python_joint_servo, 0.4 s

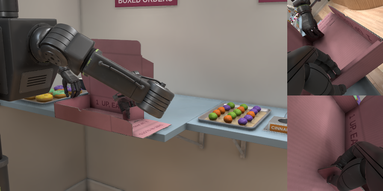R joints 41 47 -58 112 -128 55 167, 489 -123 876, 23 -11 -97, 43 90 1, 0, tips 11 31 104, 18 40 105, 2 41 103, -11 41 102, -24 40 92. L joints 58 56 -64 101 102 -69 -55, 463 186 932, 1 1 -100, 2 100 1, 20, tips 12 -22 104, 17 -54 104, 3 -55 104, -10 -57 102, -23 -59 92. Torso joints 742. Base. Camera -575 -910 1262, 81 54 -22, 55 -83 0
right.servo_j([0.716, 0.826, -1.018, 1.960, -2.242, 0.963, 2.920])
right.gripper.move(0.000)
right.move_thumb(0.011, 0.031, 0.104)
right.move_index(0.018, 0.040, 0.105)
right.move_middle(0.002, 0.041, 0.103)
right.move_ring(-0.011, 0.041, 0.102)
right.move_little(-0.024, 0.040, 0.092)
left.servo_j([1.004, 0.978, -1.114, 1.764, 1.772, -1.205, -0.967])
left.gripper.move(0.020)
left.move_thumb(0.012, -0.022, 0.104)
left.move_index(0.017, -0.054, 0.104)
left.move_middle(0.003, -0.055, 0.104)
left.move_ring(-0.010, -0.057, 0.102)
left.move_little(-0.023, -0.059, 0.092)
torso.move(0.742)
base.move(0.000, 0.000, 0.000)

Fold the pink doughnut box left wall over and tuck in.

right.servo_j([0.709, 0.821, -1.023, 1.939, -2.240, 0.954, 2.915])
right.move_thumb(0.014, 0.046, 0.098)
right.move_index(0.016, 0.032, 0.101)
right.move_middle(0.003, 0.038, 0.102)
right.move_ring(-0.010, 0.039, 0.101)
right.move_little(-0.023, 0.039, 0.092)
left.servo_j([1.006, 0.972, -1.126, 1.758, 1.753, -1.216, -0.962])
left.gripper.move(0.040)
left.move_thumb(0.012, -0.015, 0.104)
left.move_index(0.018, -0.074, 0.107)
left.move_middle(0.003, -0.070, 0.106)
left.move_ring(-0.010, -0.064, 0.102)
left.move_little(-0.023, -0.065, 0.092)
torso.move(0.740)
